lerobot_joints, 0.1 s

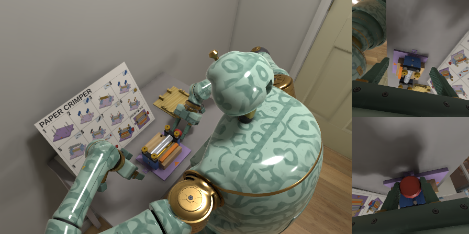R joints 71 57 -94 121 99 -41 -28, 376 -97 33, 0 70 -71, -100 0 0, 42. L joints 100 70 -92 136 121 -81 -3, 355 196 164, 0 -37 -93, 100 0 0, 90. Torso joints 286. Base. Camera -38 448 996, 39 -50 -78, -78 -62 1
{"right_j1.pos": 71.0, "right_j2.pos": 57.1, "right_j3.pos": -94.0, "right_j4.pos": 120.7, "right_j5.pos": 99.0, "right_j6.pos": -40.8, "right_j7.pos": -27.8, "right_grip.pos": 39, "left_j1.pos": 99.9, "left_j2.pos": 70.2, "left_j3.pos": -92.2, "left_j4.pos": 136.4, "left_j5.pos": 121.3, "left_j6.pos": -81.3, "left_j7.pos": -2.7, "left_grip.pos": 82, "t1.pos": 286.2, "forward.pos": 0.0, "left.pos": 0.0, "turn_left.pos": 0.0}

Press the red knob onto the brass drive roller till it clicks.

{"right_j1.pos": 71.2, "right_j2.pos": 55.5, "right_j3.pos": -94.2, "right_j4.pos": 120.7, "right_j5.pos": 97.0, "right_j6.pos": -40.9, "right_j7.pos": -25.0, "right_grip.pos": 28, "left_j1.pos": 99.7, "left_j2.pos": 70.5, "left_j3.pos": -92.1, "left_j4.pos": 136.3, "left_j5.pos": 121.4, "left_j6.pos": -81.2, "left_j7.pos": -3.2, "left_grip.pos": 82, "t1.pos": 286.2, "forward.pos": 0.0, "left.pos": -0.2, "turn_left.pos": -0.1}
